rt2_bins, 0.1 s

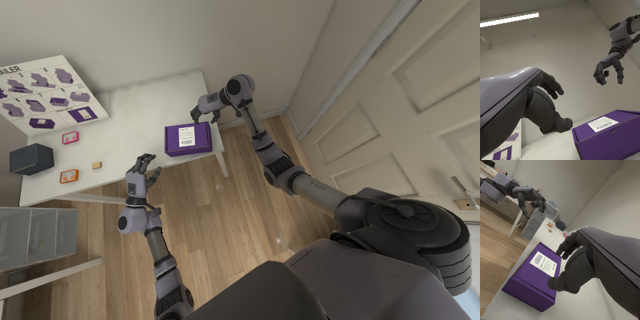R 600 -92 989, 12 32 -94, 33 88 34, 49, tips 15 15 124, 23 79 125, 5 79 125, -11 40 66, -27 38 59. L 539 166 975, 63 -63 -45, -44 18 -88, 51, tips 15 -13 124, 23 -80 125, 5 -80 125, -11 -40 66, -27 -38 59. Base. Camera 205 -27 1583, 27 -16 -95, -52 -86 0

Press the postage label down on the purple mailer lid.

0 128 124 130 128 127 128 118 128 128 128 128 128 128 128 128 128 128 128 128 128 128 128 128 128 128 128 128 128 118 128 128 128 128 128 128 128 128 128 128 128 128 128 128 128 128 128 128
